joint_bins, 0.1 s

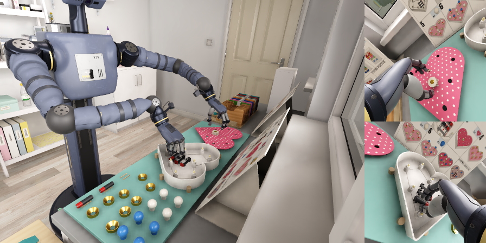R joints 60 4 -81 84 25 -81 72, 545 102 40, 0 1 -100, 99 13 0, 16, tips 14 32 124, 23 63 126, 6 63 125, -10 43 57, -22 42 51. L joints 45 73 -56 102 51 -54 43, 546 418 77, 0 0 -100, -99 -13 0, 56, tips 15 -11 124, 24 -82 125, 6 -83 125, -10 -40 66, -22 -39 60. Torso joints 647. Base. Camera 1021 -438 489, -59 71 -39, 76 65 6

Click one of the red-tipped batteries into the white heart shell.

131 130 131 133 131 123 127 46 128 128 128 128 128 128 128 128 128 128 128 130 129 126 129 128 128 128 128 128 128 128 149 128 128 128 128 128 128 128 128 128 128 128 128 128 128 128 128 128 128 128
